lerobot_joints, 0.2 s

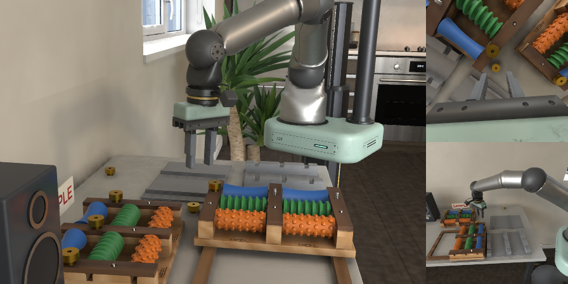R joints -32 56 -44 69 36 68 92, 683 93 122, 2 -3 -100, 97 -23 3, 36. Torso joints 478. Base. Camera 1411 676 409, -77 -58 -26, -61 80 2
{"j1.pos": -31.8, "j2.pos": 55.5, "j3.pos": -44.3, "j4.pos": 68.8, "j5.pos": 36.2, "j6.pos": 68.4, "j7.pos": 91.6, "grip.pos": 33, "t1.pos": 477.9, "forward.pos": 0.0, "left.pos": 0.0, "turn_left.pos": 0.0}

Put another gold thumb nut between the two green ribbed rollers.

{"j1.pos": -29.8, "j2.pos": 52.5, "j3.pos": -44.7, "j4.pos": 75.2, "j5.pos": 33.5, "j6.pos": 63.1, "j7.pos": 79.4, "grip.pos": 34, "t1.pos": 477.5, "forward.pos": 0.0, "left.pos": 0.1, "turn_left.pos": 0.0}
